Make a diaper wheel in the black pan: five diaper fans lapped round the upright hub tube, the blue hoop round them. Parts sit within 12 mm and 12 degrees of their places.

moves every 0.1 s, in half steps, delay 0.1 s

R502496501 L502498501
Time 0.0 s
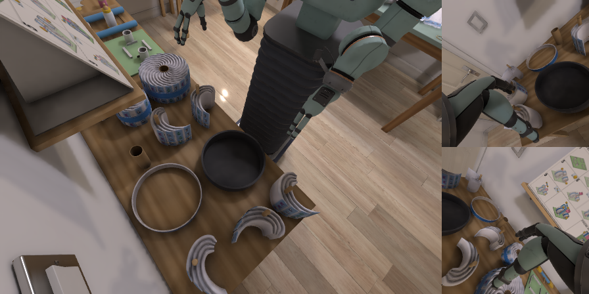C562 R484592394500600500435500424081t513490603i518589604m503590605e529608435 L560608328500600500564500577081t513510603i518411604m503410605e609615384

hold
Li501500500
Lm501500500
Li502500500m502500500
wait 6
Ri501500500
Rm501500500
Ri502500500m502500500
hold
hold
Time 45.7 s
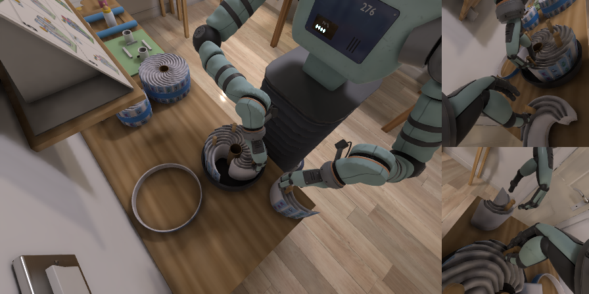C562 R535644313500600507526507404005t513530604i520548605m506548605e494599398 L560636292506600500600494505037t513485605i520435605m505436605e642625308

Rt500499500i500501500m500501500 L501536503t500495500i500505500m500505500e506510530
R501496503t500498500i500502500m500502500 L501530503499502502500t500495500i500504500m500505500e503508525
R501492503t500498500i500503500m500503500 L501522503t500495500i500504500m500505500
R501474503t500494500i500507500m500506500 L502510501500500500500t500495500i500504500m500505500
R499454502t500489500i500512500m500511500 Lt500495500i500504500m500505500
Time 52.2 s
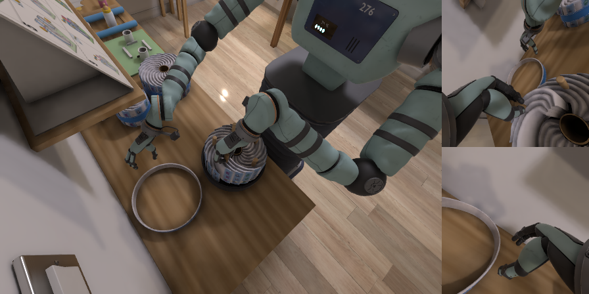C562 R444657318500597475417486446054t512506605i520573605m506573605e492602408 L511632312508600499589493545004t512469604i520455605m505450605e592607290

L504544498
L504544498500498500500
L503532499
L502520501
L502508501
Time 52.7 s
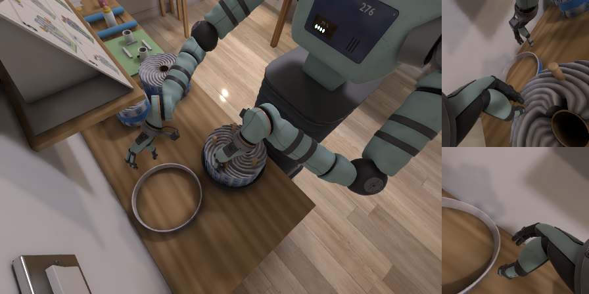C562 R444657318500597475417486446054t512506605i520573605m506573605e492602408 L511643311508600499589493546004t512469604i520456605m505450605e595610291

hold
Lt501493498m500505498
hold
Lt501494498i500501499m500504498
Lt500498500i500501500m500501500
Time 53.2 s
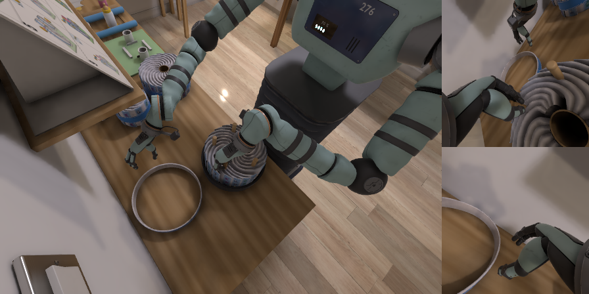C562 R444657318500597475417486446054t512506605i520573605m506573605e492601408 L511644311508600499589493546003t512469604i520456605m505451604e595610292

Lt500501500i500499500m500499500
Li500498500m500498500
Lt500502500i500497500m500497500
Lt500502500i500497500m500497500
L502492501t500506500i501492501m500494501
L502474501t500512500i500486501m500489501
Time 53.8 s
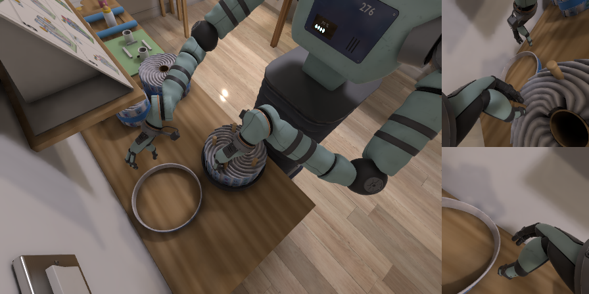C562 R444657318500597475417486446054t512506605i520573605m506573605e492601408 L511644311508600499589493546009t512472604i520453605m505448604e595610291

L503454499t500516500i500484501m500484501
L499436494502498501500t500518500i499482500m500482500
L491430485501496503500i500486500m500489500e481476485
L481450466503494507500i500491500
L472478448505490510500
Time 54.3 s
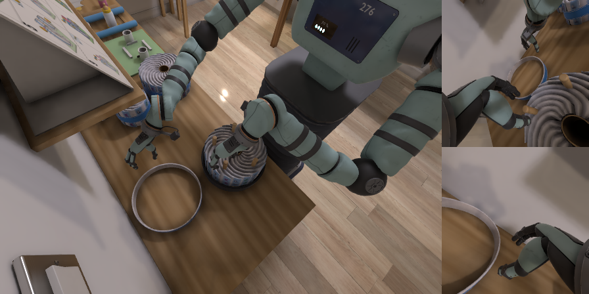C562 R444657318500597475417486446054t512506605i520573605m506573605e492601408 L510632310507600500588494547048t512491604i520432606m505428606e593607290

L464508434505486515500
L459528423504484517500
L459538421504484517500
L459544423504484517500
L461548424502484518500
